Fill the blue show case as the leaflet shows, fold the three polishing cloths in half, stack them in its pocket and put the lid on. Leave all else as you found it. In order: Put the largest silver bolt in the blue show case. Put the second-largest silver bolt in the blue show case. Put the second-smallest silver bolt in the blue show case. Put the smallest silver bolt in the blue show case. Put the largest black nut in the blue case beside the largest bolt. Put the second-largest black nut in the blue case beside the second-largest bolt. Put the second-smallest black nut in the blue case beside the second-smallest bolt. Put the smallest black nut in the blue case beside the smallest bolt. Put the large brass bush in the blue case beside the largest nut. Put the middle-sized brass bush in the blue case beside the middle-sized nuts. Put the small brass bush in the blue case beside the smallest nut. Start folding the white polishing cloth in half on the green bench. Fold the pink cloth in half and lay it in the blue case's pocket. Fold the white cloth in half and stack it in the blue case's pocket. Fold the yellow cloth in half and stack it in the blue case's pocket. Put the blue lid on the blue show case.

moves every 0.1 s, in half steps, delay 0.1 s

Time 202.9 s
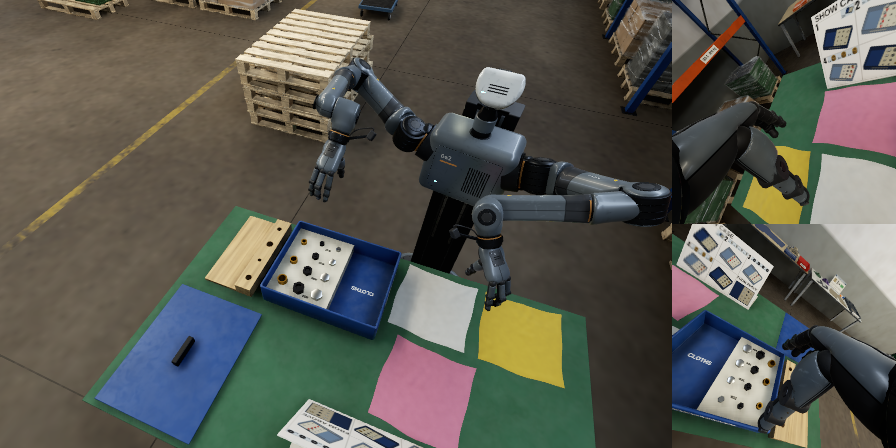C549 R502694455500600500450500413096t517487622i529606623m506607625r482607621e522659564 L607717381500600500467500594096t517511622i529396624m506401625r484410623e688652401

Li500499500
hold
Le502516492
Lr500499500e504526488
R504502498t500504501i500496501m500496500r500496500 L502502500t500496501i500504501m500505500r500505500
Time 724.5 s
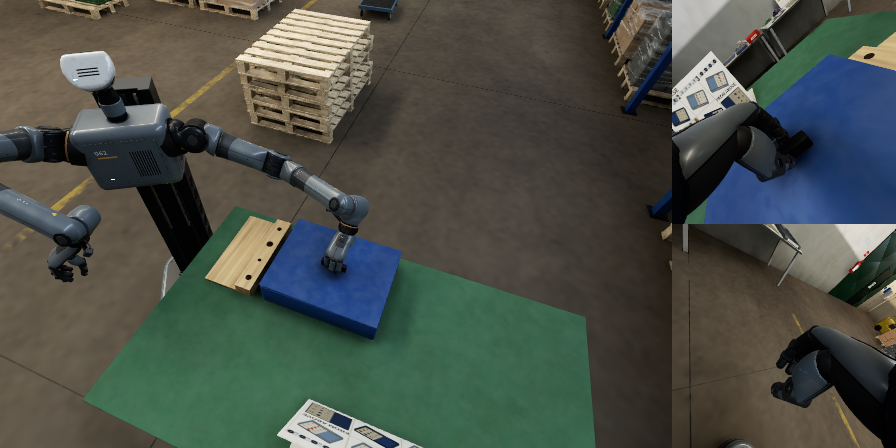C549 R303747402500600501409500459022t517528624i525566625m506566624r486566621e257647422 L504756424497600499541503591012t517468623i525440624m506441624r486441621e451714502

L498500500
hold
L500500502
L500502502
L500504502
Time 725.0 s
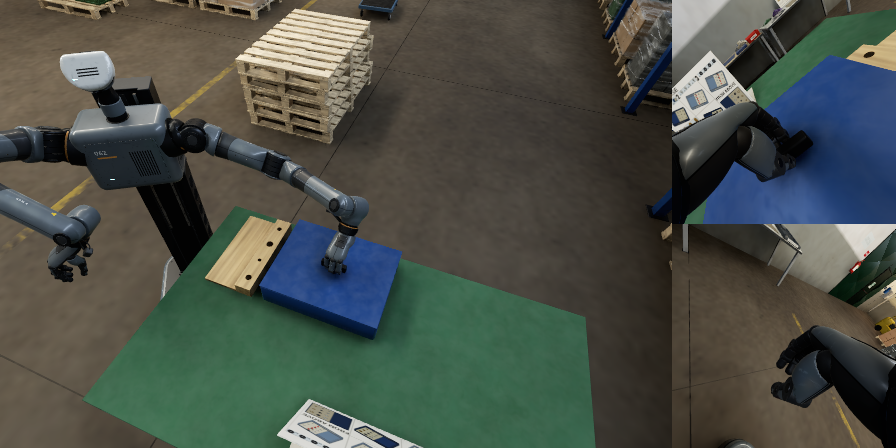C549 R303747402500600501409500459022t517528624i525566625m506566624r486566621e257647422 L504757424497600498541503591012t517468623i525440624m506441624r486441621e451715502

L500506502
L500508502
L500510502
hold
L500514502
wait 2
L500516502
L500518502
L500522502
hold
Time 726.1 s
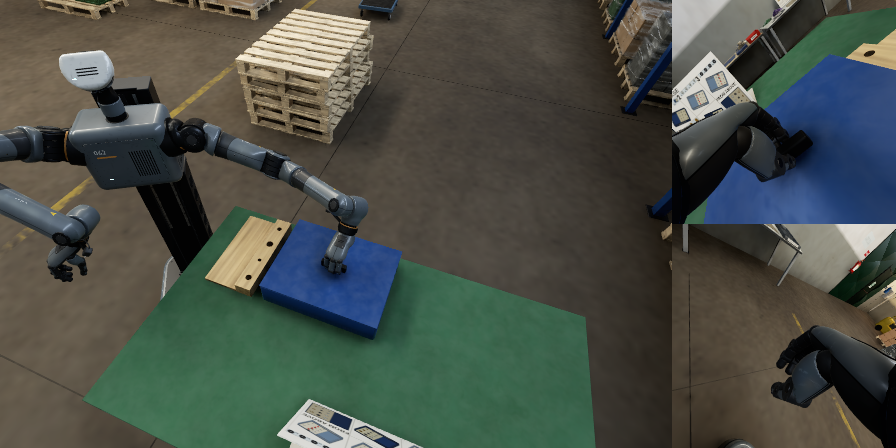C549 R303747403500600500409500459022t517528624i525566625m506566624r486566621e257647422 L504757424497600498541503591012t517468623i525440624m506441624r486441621e451715502

L500524502
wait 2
L500526502
hold
Lt505462481m500512495
L500526502502502502500
hold
L500526502502500502500
hold
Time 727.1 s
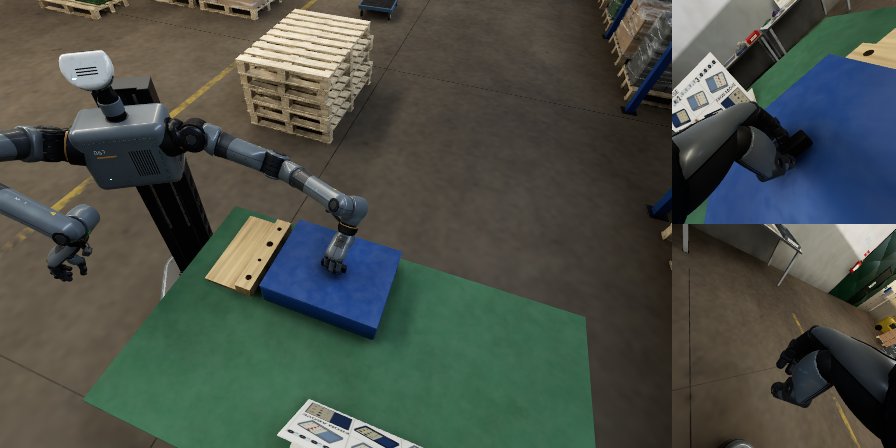C549 R303747403500600500409501459022t517528624i525566625m506566624r486566621e257647422 L504757424498600497542503591012t517468623i525440624m506441624r486442621e451715501

hold
L500522502
L500518502
L500514500
L500512500
hold
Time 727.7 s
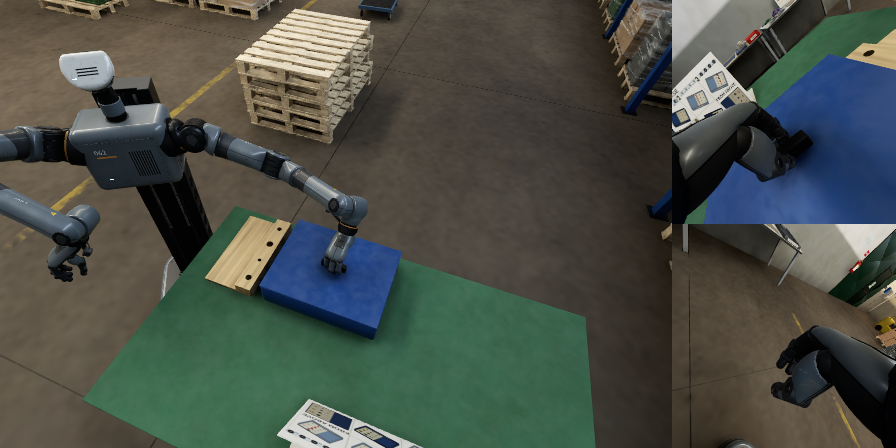C549 R303747403500600500409500459022t517528624i525566625m506566624r486566621e257647422 L504757424498600498542503591012t517468623i525440624m506440625r486441621e451715502

L500510500
hold
hold
L502498500500500500500
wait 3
L500496500
hold
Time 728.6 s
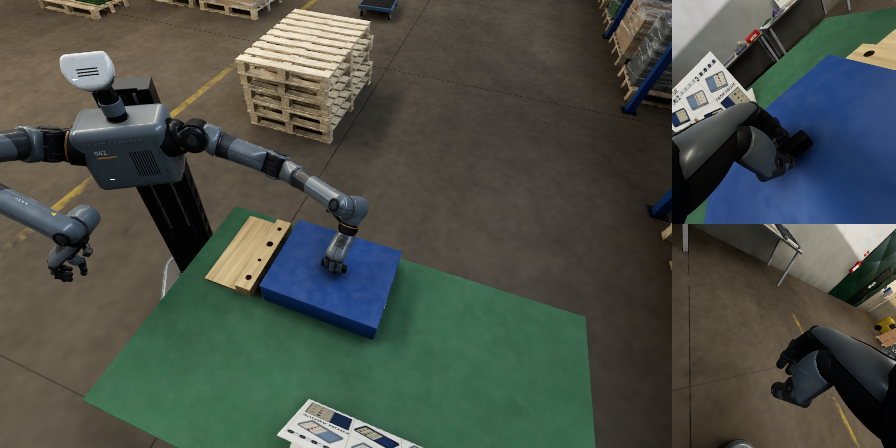C549 R303747403500600501409500459022t517528624i525566625m506566624r486566621e257647422 L504757424497600498542503591012t517468623i525440625m506440625r486441621e451715502

hold
hold
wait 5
L498502502t502476491i499514495m500508497r500504499
L498508502t500496499i500502499m500501499r500501500
L500514502t500501500i500499500m500499500r500499500
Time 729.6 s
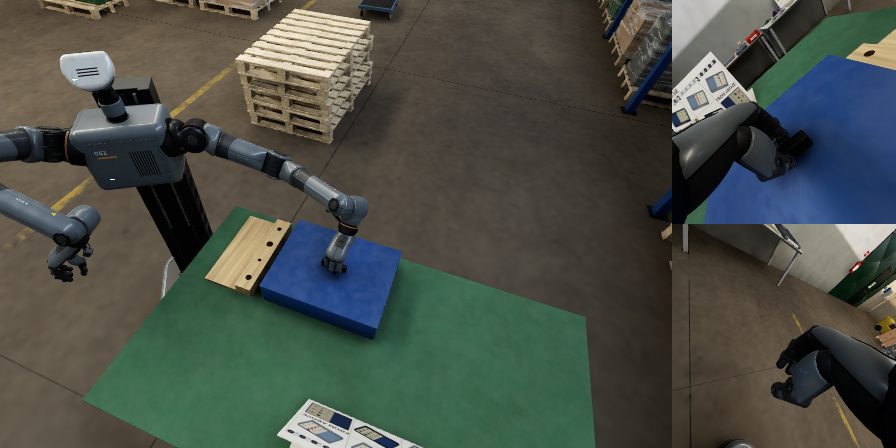C549 R303747402500600501409500459022t517528624i525566625m506566624r486566621e257647422 L504757424498600498542503591012t517468623i525439625m506440625r486441621e451715502

L500514502502500502500t500501500i500499500m500499500r500498500
Lt500501500i500498500m500498500r500498500
L500508502t500502500i500498500m500497500r500497500
Lt500507500i501493500m500492500r499492500
Lt499514500i501488500m500488500r499487500
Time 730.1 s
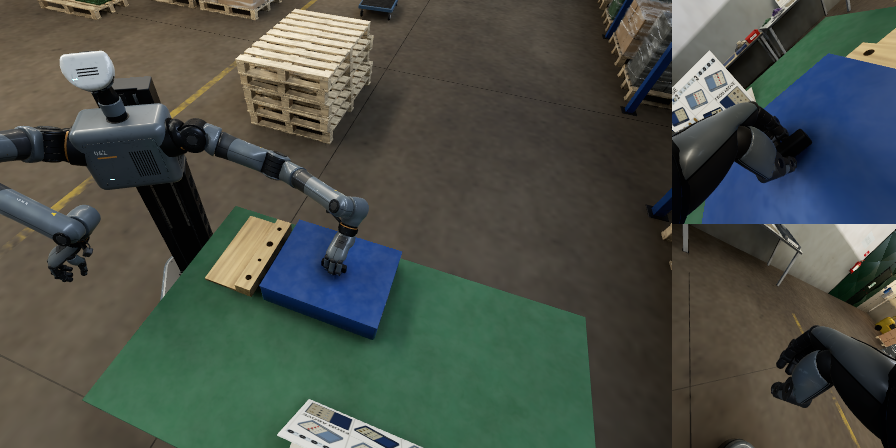C549 R303747403500600500409500459022t517528624i525566625m506566624r486566621e257647422 L504758424497600498542503591018t518470623i525436625m506437625r486438621e451715501

Lt499521500i501485500m500488500r499489500
Lt499526499i502484500m500481499r499487500
Lt500528498i502483500m500482500r499485500
Lt500529496i502483500m500482500r498483500
Lt501524495i502483500m500483500r498480499
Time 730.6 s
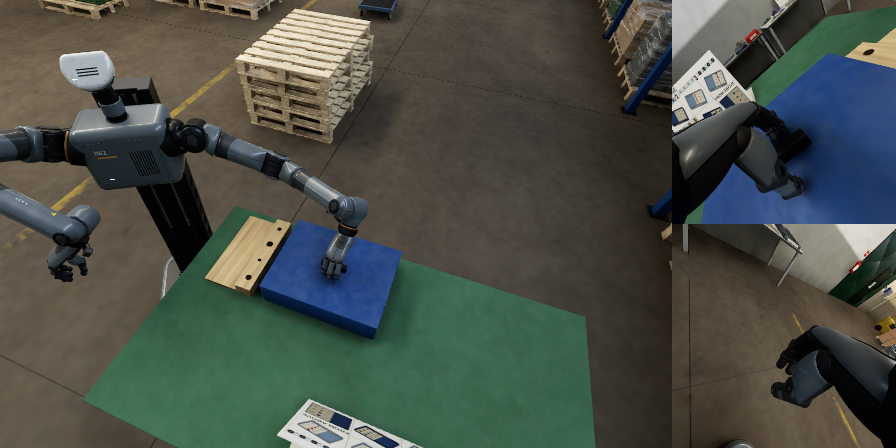C549 R303747403500600500409500459022t517528624i525566625m506566624r486566621e257647422 L504758424497600498541503591075t517504622i527411625m506413624r484416622e451715501

Lt500508499i501487499m500478499r498483499
Lt500498501i501492498m500481498
Lt500494502m500486498r499494500
Lr500496500
Lt500498501m500504501
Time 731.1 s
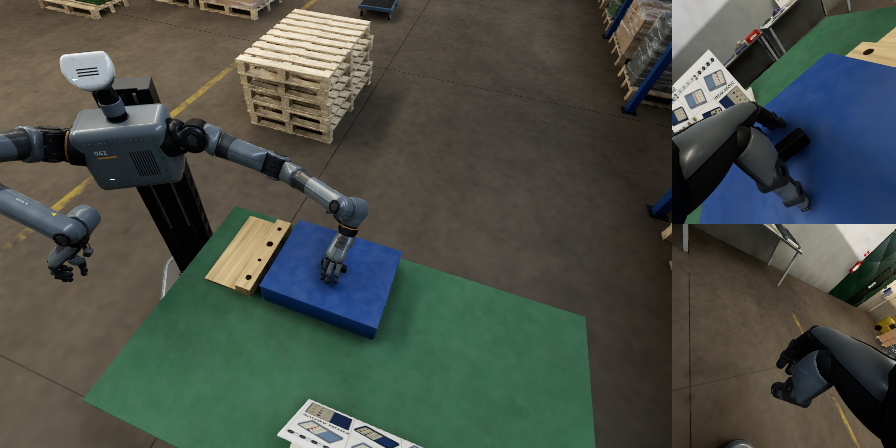C549 R303747402500600501409500459022t517528624i525566625m506566624r486566621e257647422 L504759424497600498541503591096t517515621i529397625m506385623r482394621e451715502

L500496502t500498501i500496499m500508502
L500488500i501495498
L500480500i500496499
L500470500i500499500
L500458500m500501500
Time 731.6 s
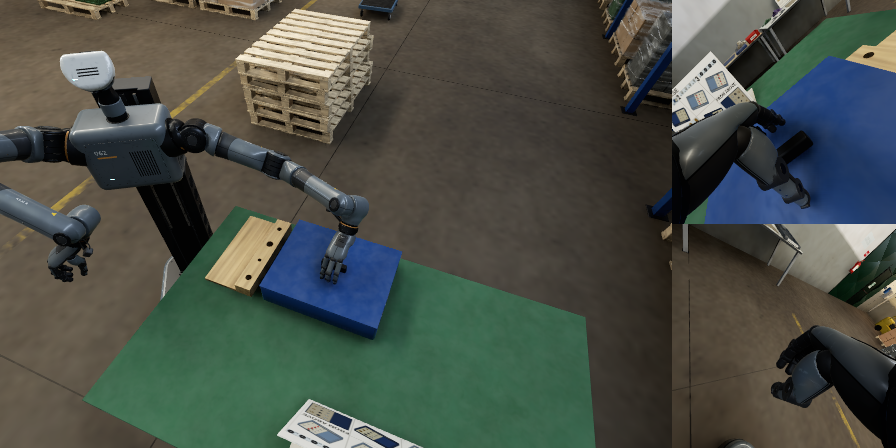C549 R303747402500600501409500459022t517528624i525566625m506566624r486566621e257647422 L504756424497600498541503591096t517512622i529393623m506392625r482393621e451715502

L498446500t500501500
L490442498500498500500
L470442498500494500500
L450450498500490500500
L428466498500488500500
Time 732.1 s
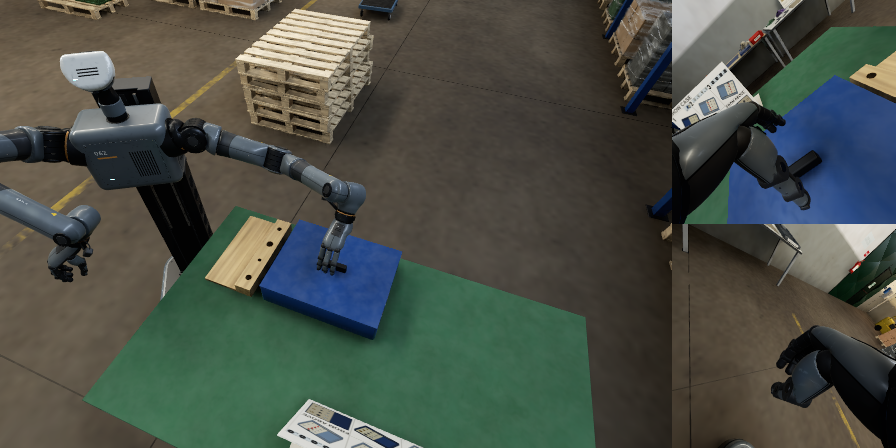C549 R303747402500600501409500459022t517528624i525566625m506566624r486566621e257647422 L500741424498600498539502592096t517513622i529394623m506393625r482393621e452712505

L414480498500486500500
L410486496500484500500
L412486494500484500500
L412486494502484502500
L410486496502484502500
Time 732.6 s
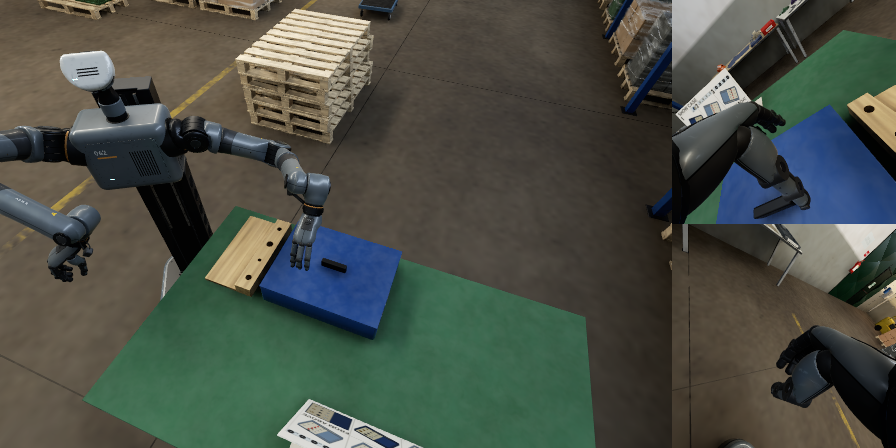C549 R303747403500600501409500459022t517528624i525566625m506566624r486566621e257647422 L476735423499600499525502597096t517513622i529394623m506393625r482393621e449717521

L410486496500486500500
L412488496500486500500
L416488496500486500500e496498518
L422488498502486500500
L432488498502488500500
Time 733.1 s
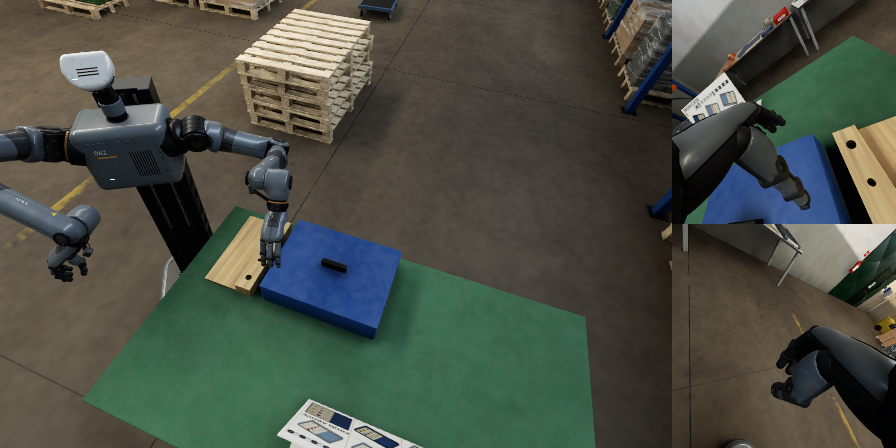C549 R303747403500600501409500459022t517528624i525566625m506566624r486566621e257647422 L452732422500600499510501599096t517513622i529394623m506393625r482393621e447719528

L440490496500490502500
L450492498500492502500
L460494498500492500500
L470496498
L480496500500498500500
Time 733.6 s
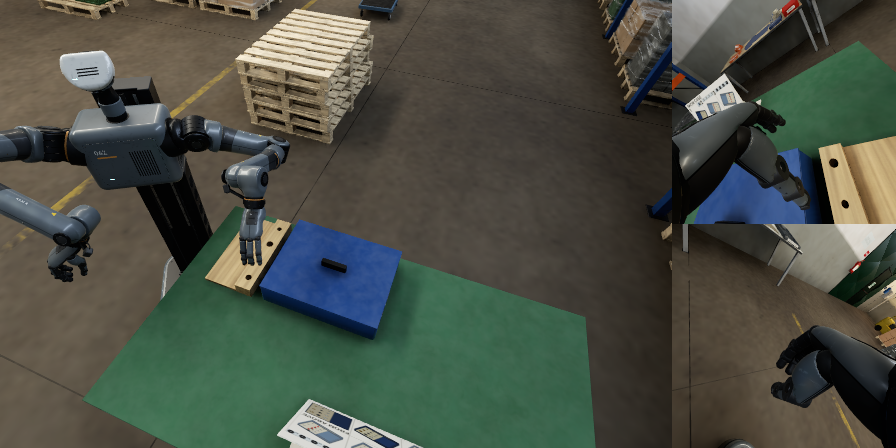C549 R303747403500600501409500459022t517528624i525566625m506566624r486566621e257647422 L438730422499600500501500600096t517513622i529394623m506393625r482393621e447718528

hold
hold
hold
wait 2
L500502498
hold
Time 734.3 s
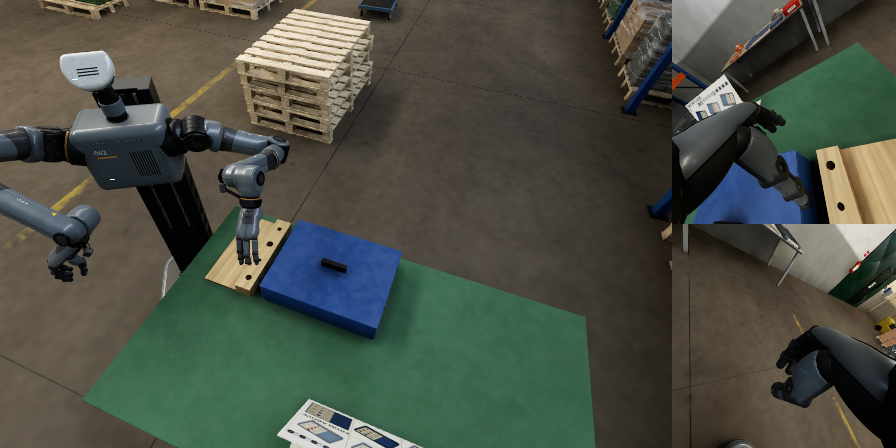C549 R303747403500600500409500459022t517528624i525566625m506566624r486566621e257647422 L436729422499600500500500600096t517513622i529394623m506393625r482393621e448718528

hold
hold
Rt500495500i500504500m500504500r500505500
Rt500490500i501510500m500510500r499510500
Rt500485500i501515500m500514500r499512500
Rt500483500i502517500m500516500r499514500
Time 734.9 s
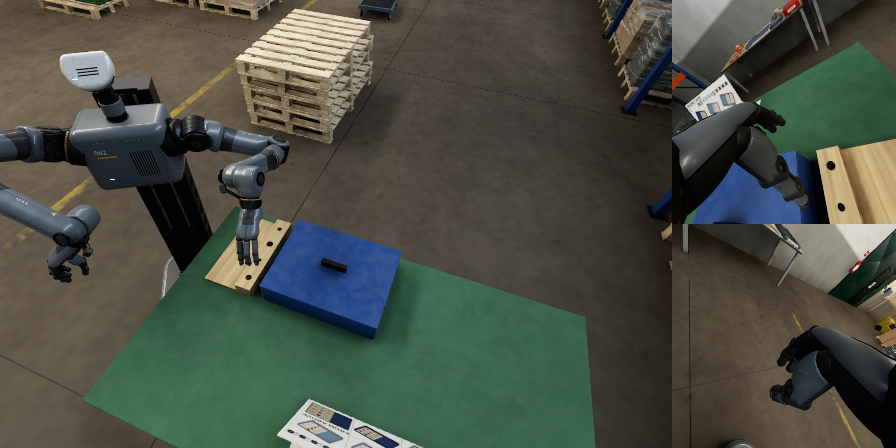C549 R303747403500600500409500459036t517521624i526573625m506573625r485573621e257647422 L436730421499600500500500600096t517513622i529394623m506393625r482393621e448718528

Rt500482500i502517500m500517500r499516500
Rt500482500i502517500m500517500r498519500
Rt500483499i501516500m500517500r498519500
Rt500486498i501512499m500515500r499516500
Ri501507498
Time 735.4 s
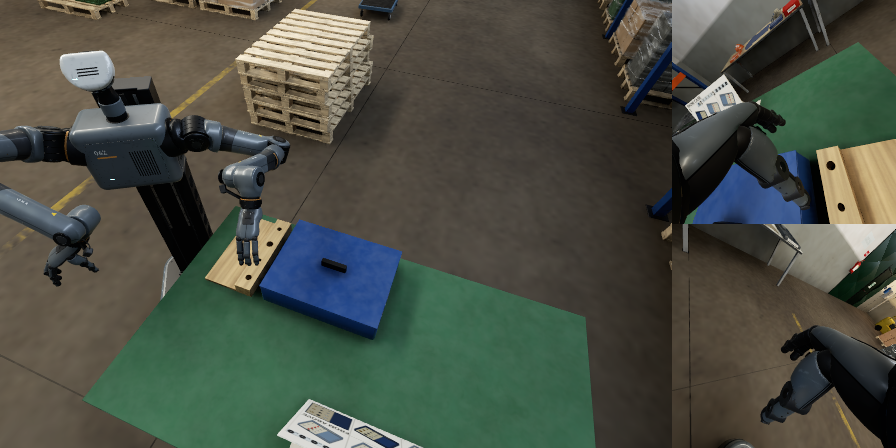C549 R303747403500600500409500459092t516493623i529602625m506601625r483601621e257647422 L436730421499600500500500600096t517513622i529394623m506393625r482393621e448718528

hold
hold
hold
hold
hold
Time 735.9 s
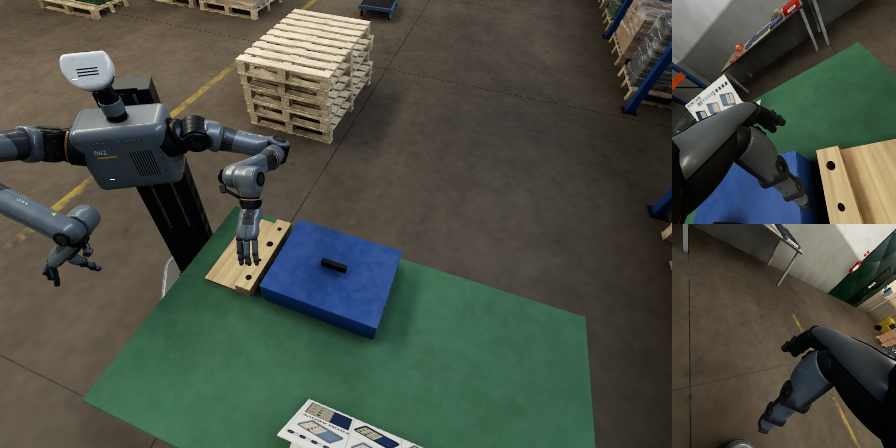C549 R303747403500600500409500459096t516487622i529602625m506607625r482607621e257647422 L436730421499600500500500600096t517513622i529394623m506393625r482393621e448718528

hold
hold
hold
hold
hold
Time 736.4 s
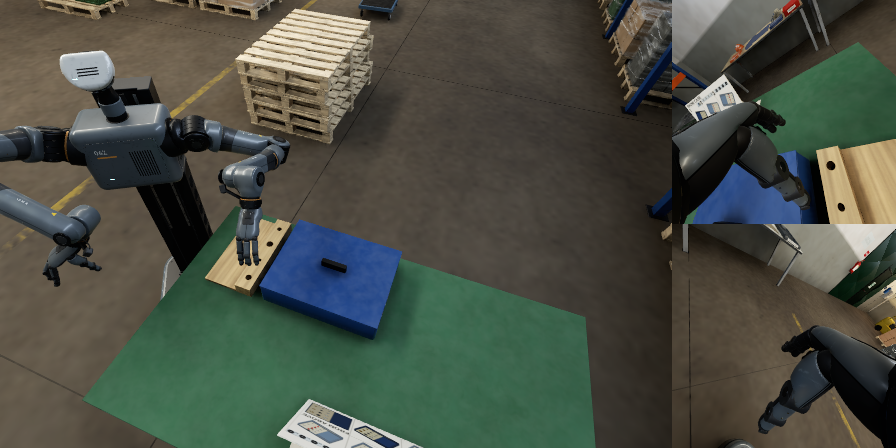C549 R303747403500600500409500459096t516487622i529602625m506607625r482607621e257647422 L436730421499600500500500600096t517513622i529394623m506393625r482393621e448718528

done
